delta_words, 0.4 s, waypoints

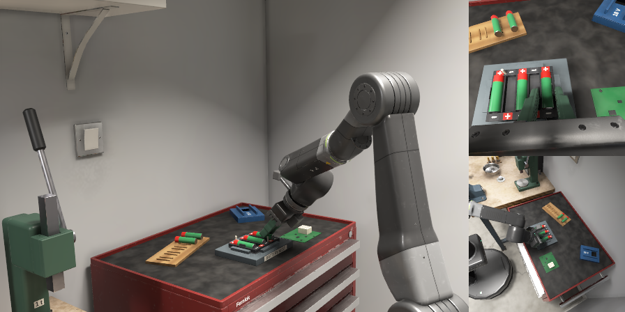R 82 444 1338, -53 74 41, 61 0 79, 26. Base. Camera 492, 0 17 99, 100 3 0

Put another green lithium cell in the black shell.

R left 37 up 41 away 3 tipaway 4 ccw 8 tipright 8 open 40 B500500500
